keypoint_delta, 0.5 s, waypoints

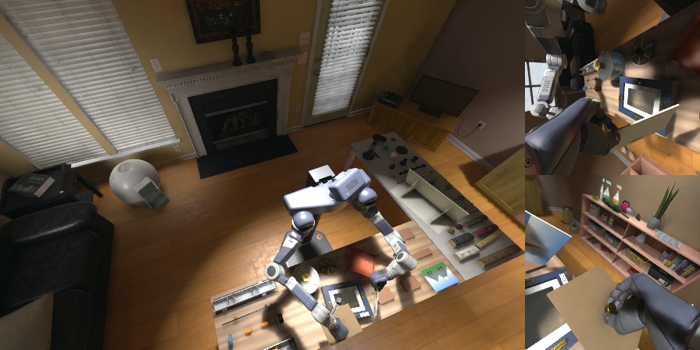R 360 1386 55, 21 96 20, 66 1 -75, 10, tips 15 34 124, 21 60 125, 4 59 126, -13 54 121, -28 56 109. L 579 1312 209, 4 77 -64, 92 -27 -27, 0, tips 16 -41 123, 17 -55 125, 7 -45 63, -10 -43 56, -22 -41 51. Base. Camera 1587, -3 79 61, 100 3 0

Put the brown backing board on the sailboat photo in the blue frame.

R439511484521494505508494520t501510497i500493498m501496498r500500500l500500500 L445515511512484486517500499t501494498i501511496m500500500r500500500l501501501 B500500500
